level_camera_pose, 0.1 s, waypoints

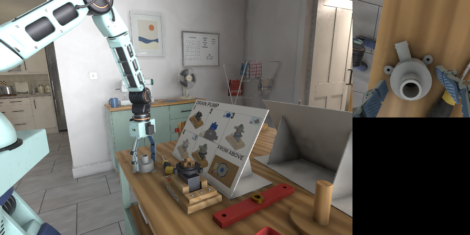R -146 343 771, 0 100 -1, 57 1 82, 95. Base. Camera 374, -1 20 98, 100 4 0
R463586443500600499557501582095 B500500500

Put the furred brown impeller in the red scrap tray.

R463586443500600500556500583095
